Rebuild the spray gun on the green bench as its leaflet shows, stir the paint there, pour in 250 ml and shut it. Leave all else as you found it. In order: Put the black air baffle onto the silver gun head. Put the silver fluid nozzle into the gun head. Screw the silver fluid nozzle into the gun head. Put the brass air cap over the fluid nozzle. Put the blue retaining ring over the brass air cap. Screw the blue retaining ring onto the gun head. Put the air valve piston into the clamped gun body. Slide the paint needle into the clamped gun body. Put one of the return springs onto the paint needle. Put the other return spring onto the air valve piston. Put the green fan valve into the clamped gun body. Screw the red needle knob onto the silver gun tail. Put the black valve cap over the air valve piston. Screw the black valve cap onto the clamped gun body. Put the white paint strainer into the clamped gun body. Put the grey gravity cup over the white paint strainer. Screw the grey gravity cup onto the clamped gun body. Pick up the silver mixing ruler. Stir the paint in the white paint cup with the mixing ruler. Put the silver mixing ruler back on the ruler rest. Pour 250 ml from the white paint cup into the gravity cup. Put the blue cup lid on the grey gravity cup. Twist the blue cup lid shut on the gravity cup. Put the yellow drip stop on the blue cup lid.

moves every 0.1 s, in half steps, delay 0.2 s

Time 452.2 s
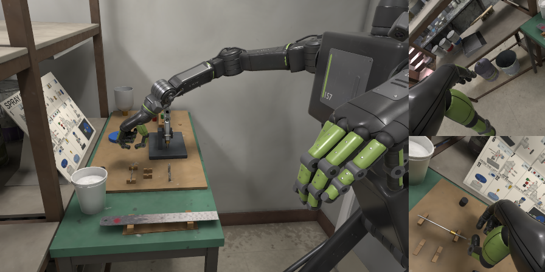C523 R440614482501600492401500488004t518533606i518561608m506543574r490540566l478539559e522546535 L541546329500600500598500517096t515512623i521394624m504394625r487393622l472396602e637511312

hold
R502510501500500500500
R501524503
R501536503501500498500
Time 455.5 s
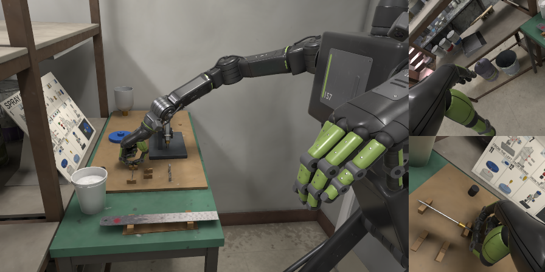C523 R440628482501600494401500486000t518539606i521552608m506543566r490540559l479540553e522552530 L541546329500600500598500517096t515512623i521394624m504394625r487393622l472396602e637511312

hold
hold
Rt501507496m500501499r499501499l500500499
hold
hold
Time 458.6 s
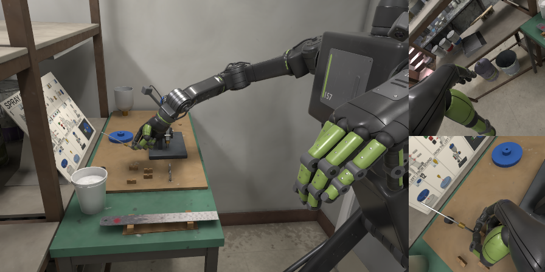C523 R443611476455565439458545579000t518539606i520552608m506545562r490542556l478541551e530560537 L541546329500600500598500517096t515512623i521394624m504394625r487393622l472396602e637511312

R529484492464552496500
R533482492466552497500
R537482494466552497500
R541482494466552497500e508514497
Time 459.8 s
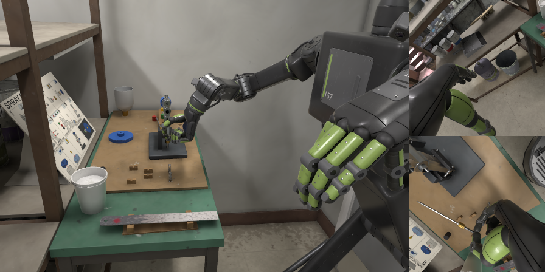C523 R467595474409538485535591522000t518539606i520552608m506545562r490542556l478541551e536571536 L541546329500600501598500517096t515512623i521394624m504394625r487393622l472396602e637511312

R503476517491514500500
R500488513496506500500
hold
R501498503
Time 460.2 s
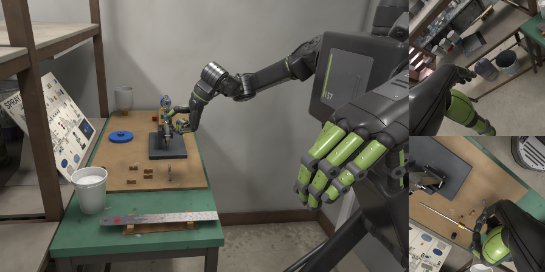C523 R469588477408538495538592508000t518539606i520552608m506545562r490542556l478541551e535570535 L541546329500600501598500517096t515512623i521394624m504394625r487393622l472396602e637511312

hold
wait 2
R501500503t502507497
R504504506498500499500
R505506509496500498500
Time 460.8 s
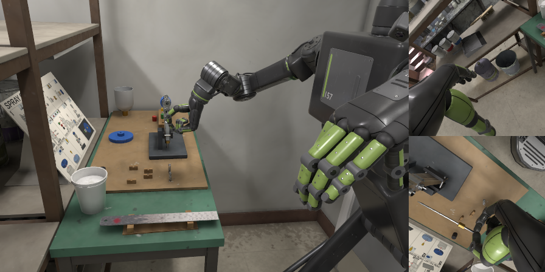C523 R469588477408538495537592507000t518539606i520552608m506545562r490542556l478541551e535570536 L541546329500600500598500517096t515512623i521394624m504394625r487393622l472396602e637511312

R504504511496500500500
R502502510
R502500510
R500500509
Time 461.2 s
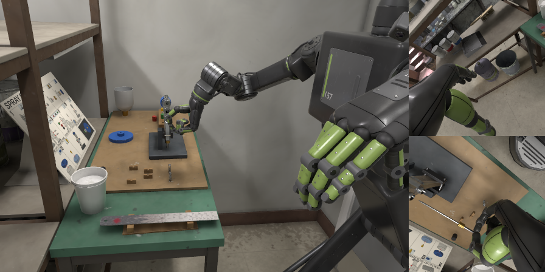C523 R470589478408538494538592505000t518539607i520552608m506545562r490542556l478541551e537570538 L541546329500600500598500517096t515512623i521394624m504394625r487393622l472396602e637511312

R501500507
R501498507
R501498507
R500498509
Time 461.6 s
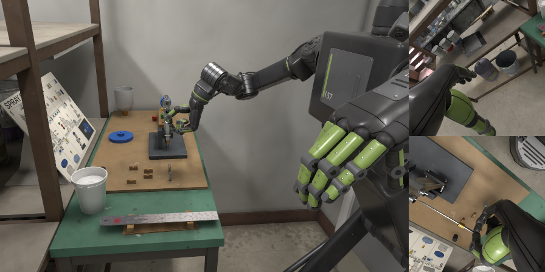C523 R470590480408538494538592505000t518539607i520552608m506545562r490542556l478541551e538570539 L541546329500600500598500517096t515512623i521394624m504394625r487393622l472396602e637511312

hold
R499498506
R501498507
R500498509
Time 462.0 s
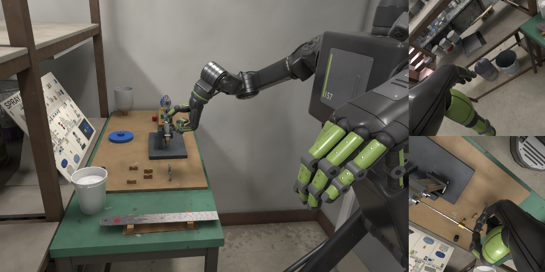C523 R470590481408538494538592505000t518539607i520552608m506545562r490542556l478541551e539569540 L541546329500600500598500517096t515512623i521394624m504394625r487393622l472396602e637511312

R499498511
R500498513
R500500513
R501500512
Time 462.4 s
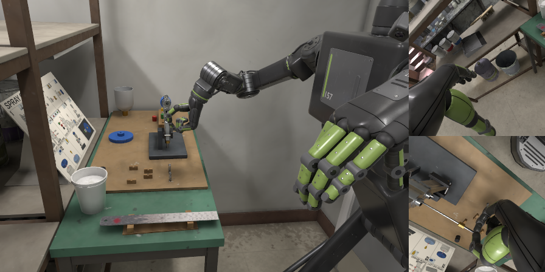C523 R469589483408538494538592505000t518539607i520552608m506545562r490542556l478541551e539569541 L541546329500600500598500517096t515512623i521394624m504394625r487393622l472396602e637511312

R501498512
R498498513
R498498513
R500498513
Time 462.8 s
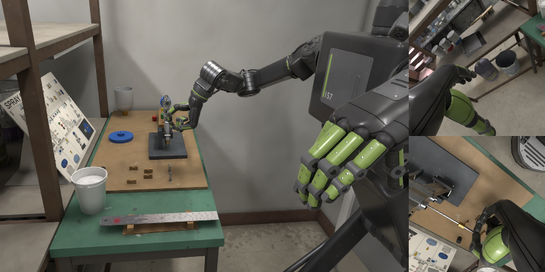C523 R469590485408538494538592505000t518539607i520552608m506545562r490542556l478541551e541568543 L541546329500600500598500517096t515512623i521394624m504394625r487393622l472396602e637511312

R500498513
R498498513
R498498513
R500498513
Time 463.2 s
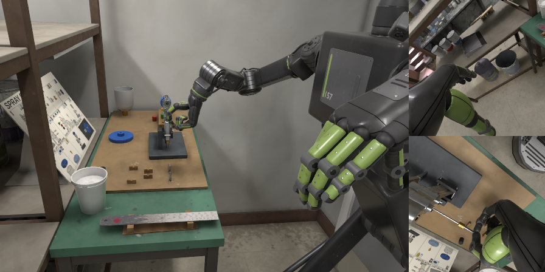C523 R468590487408538494538592505000t518539607i520552608m506545562r490542556l478541551e542567545 L541546329500600500598500517096t515512623i521394624m504394625r487393622l472396602e637511312

R500500513
R501500512
R499498511
R498498513
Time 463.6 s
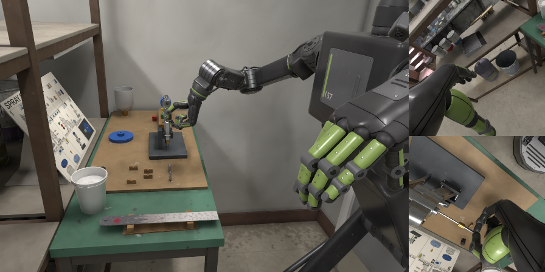C523 R468589490408538494538592505000t518539607i520552608m506545562r490542556l478541551e543566546 L541546329500600500598500517096t515512623i521394624m504394625r487393622l472396602e637511312

R500498513
R500498513
R498498513
R498498513
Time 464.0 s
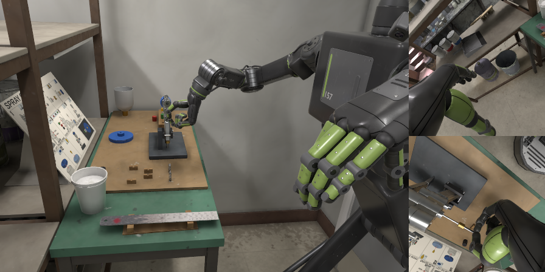C523 R468590492408538494538592505000t518539607i520552608m506545562r490542556l478541551e544565548 L541546329500600500598500517096t515512623i521394624m504394625r487393622l472396602e637511312

R501498512
R501500512
R498500513
R498498513
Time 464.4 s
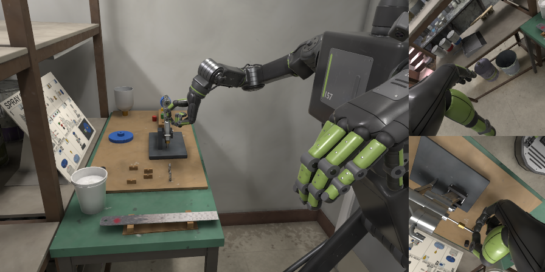C523 R467589495408538494538592505000t518539607i520552608m506545562r490542556l478541551e546564549 L541546329500600500598500517096t515512623i521394624m504394625r487393622l472396602e637511312

R500498513
R501498512
R499498511
R499498511
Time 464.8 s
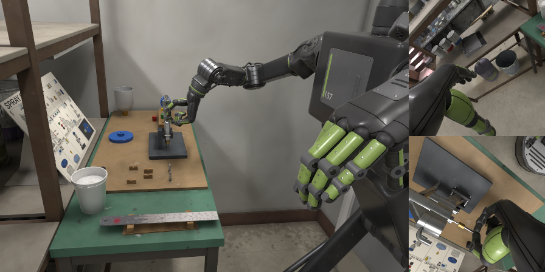C523 R467590497408538494538592505000t518539607i520552608m506545562r490542556l478541551e547563551 L541546329500600500598500517096t515512623i521394624m504394625r487393622l472396602e637511312

hold
hold
hold
hold
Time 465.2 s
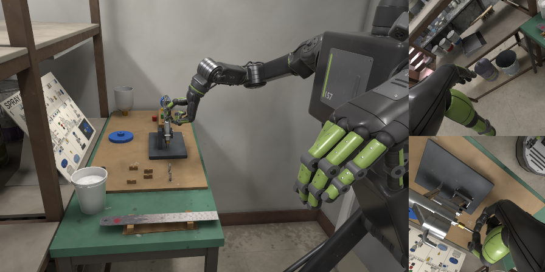C523 R467589499408538494538592505000t518539607i520552608m506545562r490542556l478541551e548562552 L541546329500600500598500517096t515512623i521394624m504394625r487393622l472396602e637511312

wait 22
Rt503507496
hold
hold
hold
hold
hold
R502496501
R504496502498498499500
R503496504
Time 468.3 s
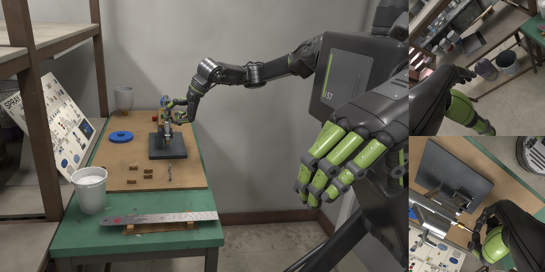C523 R467589499408538494538592505000t519538607i520552608m506545562r490542556l478541551e548562552 L541546329500600500598500517096t515512623i521394624m504394625r487393622l472396602e637511312

R502498505
hold
R500500504
R500500504
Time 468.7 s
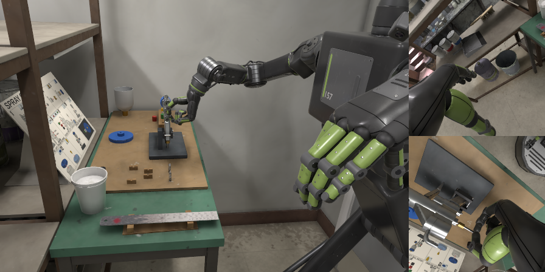C523 R467589499408538493538592505000t519538607i520552608m506545562r490542556l478541551e548561553 L541546329500600500598500517096t515512623i521394624m504394625r487393622l472396602e637511312

R499498506
R502498505
R502498505
R500498504
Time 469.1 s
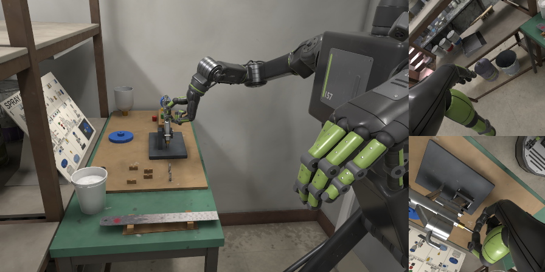C523 R466589500408538493538592505000t519538607i520552608m506545562r490542556l478541551e549561553 L541546329500600500598500517096t515512623i521394624m504394625r487393622l472396602e637511312

R500498504
R500498504
hold
hold
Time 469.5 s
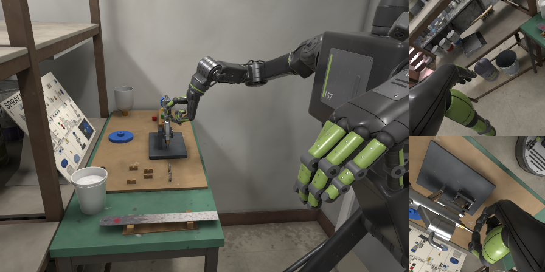C523 R466589501408538493538592505000t519538607i520552608m506545562r490542556l478541551e549560553 L541546329500600500598500517096t515512623i521394624m504394625r487393622l472396602e637511312

hold
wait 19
R501498503
R501498507502500501500
R501500512
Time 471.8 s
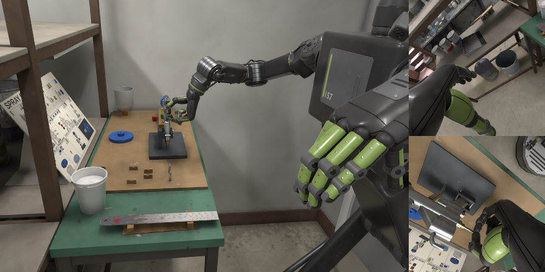C523 R466589501408538493538592505000t519538607i520552608m506545562r490542556l478541551e549560554 L541546329500600500598500517096t515512623i521394624m504394625r487393622l472396602e637511312

R500498513
R500498513
R500498513
R500498513
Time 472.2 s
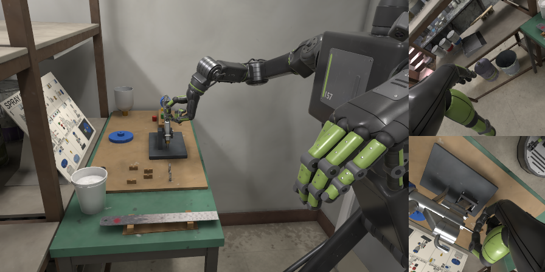C523 R466589503408538493538592506000t519538607i520552608m506545562r490542556l478541551e550559554 L541546329500600500598500517096t515512623i521394624m504394625r487393622l472396602e637511312

R499498511
R499498511
R501498512
R501498512
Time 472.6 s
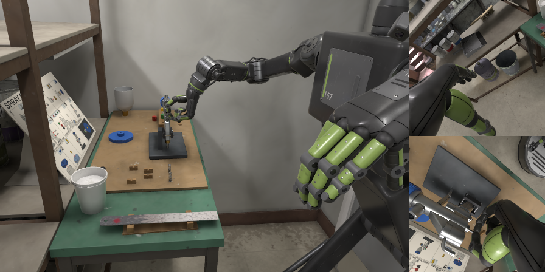C523 R466589506408538493538592506000t519538607i520552608m506545562r490542556l478541551e551558556 L541546329500600500598500517096t515512623i521394624m504394625r487393622l472396602e637511312

hold
hold
hold
hold
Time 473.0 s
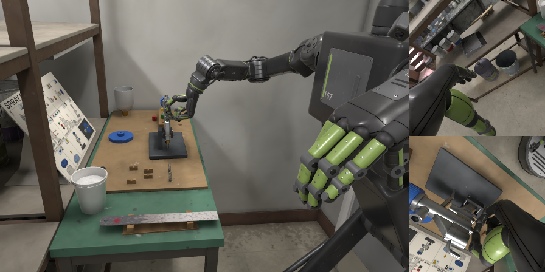C523 R465589507408538493538592506000t519538607i520552608m506545562r490542556l478541551e552557557 L541546329500600500598500517096t515512623i521394624m504394625r487393622l472396602e637511312

hold
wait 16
Rt501507496i501492494
hold
hold
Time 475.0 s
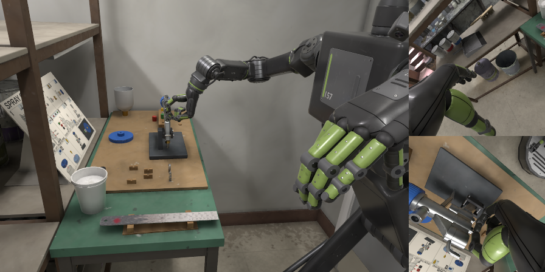C523 R465589507408538493538592506000t519538607i520552608m506545562r490542556l478541551e552557557 L541546329500600500598500517096t515512623i521394624m504394625r487393622l472396602e637511312

hold
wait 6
Rt500504498i501496497
Rt499500500i500499500
Rt500498500i500502500
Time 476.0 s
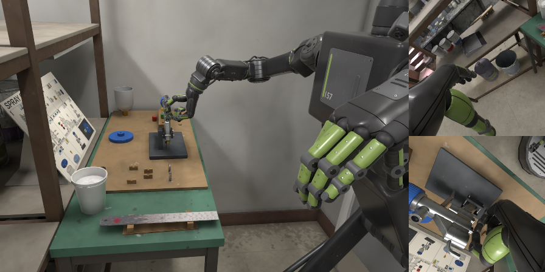C523 R465589507408538493538592506000t519538606i519552608m506545562r490542556l478541551e552557557 L541546329500600500598500517096t515512623i521394624m504394625r487393622l472396602e637511312

Rt500495500i499504500
Rt500493500i499510500m500500502r500499502l500499501
Rt499497500i499508500m500499506r501497503l501497503
Rt499499500r500498506l501498505
